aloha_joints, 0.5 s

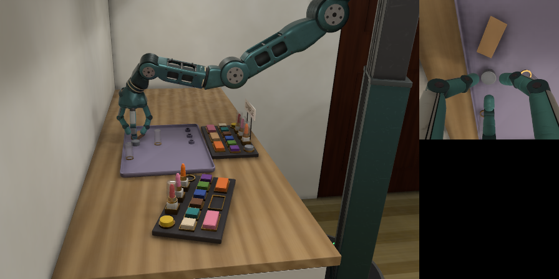R joints -22 52 50 -20 -67 -149, 662 199 52, 0 0 -100, -99 13 0, 38, tips 0 -27 152, 24 14 153, -24 14 153. Torso joints 591. Base. Camera 90 1280 510, 25 -89 -37, -96 -28 2
[-0.388, 0.905, 0.877, -0.352, -1.177, -2.594, 0.26, 0.000, -0.027, 0.152, 0.024, 0.014, 0.153, -0.024, 0.014, 0.153, 0.591, 0.000, 0.000, 0.000]

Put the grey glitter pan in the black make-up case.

[-0.389, 0.908, 0.797, -0.366, -1.104, -2.563, 0.26, 0.000, -0.027, 0.152, 0.024, 0.014, 0.152, -0.023, 0.013, 0.153, 0.591, 0.000, 0.000, 0.000]
